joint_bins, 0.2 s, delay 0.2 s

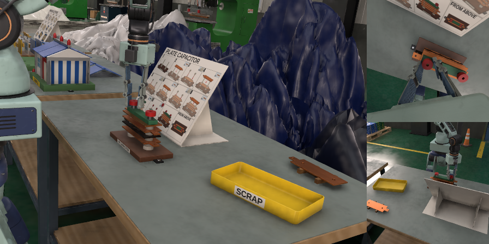R joints 13 47 54 107 -48 53 -153, 453 216 135, 0 0 -100, 61 -79 0, 31. Torso joints 403. Base. Camera -79 -934 457, 51 81 -29, 86 -51 9

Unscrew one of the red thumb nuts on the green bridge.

125 125 123 128 132 125 147 80 128 128 128 128
